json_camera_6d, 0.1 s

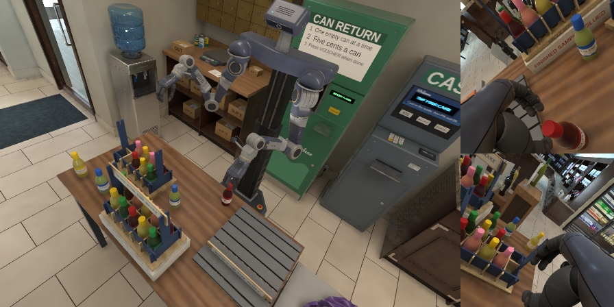R -356 -298 1227, -30 81 50, -60 25 -76, 38, tips 15 20 124, 24 73 125, 7 74 125, -10 40 66, -21 39 60. L 3 138 1107, -16 72 67, 63 -46 63, 39, tips 15 -20 124, 24 -74 125, 6 -74 125, -10 -40 66, -21 -39 60. Base. Camera 1013, 15 -72 -67
{"right": {"position": [-0.356, -0.298, 1.227], "rotation": [0.742, 0.533, -0.407, -0.598, 0.251, -0.761], "gripper": 0.038, "thumb": [0.015, 0.020, 0.124], "index": [0.024, 0.073, 0.125], "middle": [0.007, 0.074, 0.125], "ring": [-0.010, 0.040, 0.066], "little": [-0.021, 0.039, 0.060]}, "left": {"position": [0.003, 0.138, 1.107], "rotation": [-0.764, -0.521, 0.381, 0.626, -0.456, 0.633], "gripper": 0.039, "thumb": [0.015, -0.020, 0.124], "index": [0.024, -0.074, 0.125], "middle": [0.006, -0.074, 0.125], "ring": [-0.010, -0.040, 0.066], "little": [-0.021, -0.039, 0.060]}, "base": [0.000, 0.000, 0.000]}

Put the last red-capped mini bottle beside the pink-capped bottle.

{"right": {"position": [-0.356, -0.298, 1.227], "rotation": [0.742, 0.533, -0.407, -0.598, 0.251, -0.762], "gripper": 0.039, "thumb": [0.015, 0.020, 0.124], "index": [0.024, 0.073, 0.125], "middle": [0.007, 0.073, 0.125], "ring": [-0.010, 0.040, 0.066], "little": [-0.021, 0.039, 0.060]}, "left": {"position": [0.000, 0.152, 1.120], "rotation": [-0.764, -0.520, 0.381, 0.626, -0.455, 0.634], "gripper": 0.040, "thumb": [0.015, -0.019, 0.124], "index": [0.024, -0.074, 0.125], "middle": [0.006, -0.074, 0.125], "ring": [-0.010, -0.040, 0.066], "little": [-0.021, -0.039, 0.060]}, "base": [0.000, 0.000, 0.000]}
